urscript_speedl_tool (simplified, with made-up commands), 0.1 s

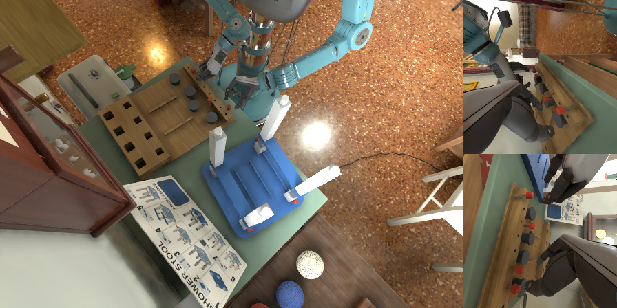R -62 871 627, -68 72 12, -18 -1 -98, 25, tips 15 18 125, 15 73 126, 6 43 74. L 63 867 501, -51 69 -51, 70 -1 -71, 24, tips 15 -19 125, 15 -72 126, 6 -44 74. Base. Camera 1732, 7 95 32, 100 -7 0

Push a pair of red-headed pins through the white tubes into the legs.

right: speedl(in_tool([0.009, -0.011, 0.025, 0.15, -0.14, 0.13]), a=5)
right: rq_move(205)
right: set_thumb([0.001, 0.019, 0.000])
right: set_index([0.000, 0.000, 0.000])
right: set_middle([0.000, 0.000, 0.000])
left: speedl(in_tool([0.022, -0.026, 0.023, -0.12, 0.11, -0.09]), a=5)
left: rq_move(208)
left: set_thumb([0.000, -0.018, 0.000])
left: set_index([0.000, 0.000, 0.000])
left: set_middle([0.000, 0.000, 0.000])
set_base([0.000, 0.000, 0.00])
